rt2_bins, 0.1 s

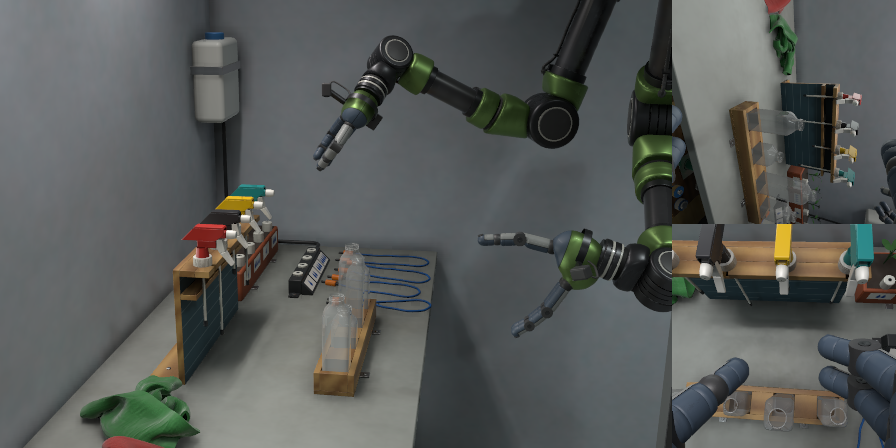R 638 -87 371, 57 3 -82, 6 -100 0, 46, tips 0 -32 145, 12 31 146, -12 31 146. L 327 271 255, 92 -6 -39, 37 -18 91, 126, tips 0 75 145, 12 -74 147, -12 -74 147. Base. Camera 498 1529 712, 7 -96 -28, -100 -7 0

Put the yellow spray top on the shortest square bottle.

0 127 128 128 128 128 128 162 128 128 128 128 128 128 128 128 128 127 128 128 128 128 128 0 128 128 128 128 128 128 128 128 128 129 128 127
